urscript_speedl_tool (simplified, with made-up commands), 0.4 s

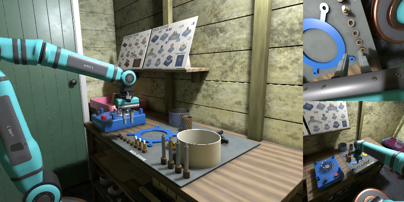R -130 283 973, -1 100 1, -90 0 -43, 26. Camera 391, -1 18 98, 100 4 0

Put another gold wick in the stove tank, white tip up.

speedl(in_tool([0.192, 0.006, 0.037, 0.00, 0.00, 0.00]), a=5)
rq_move(196)
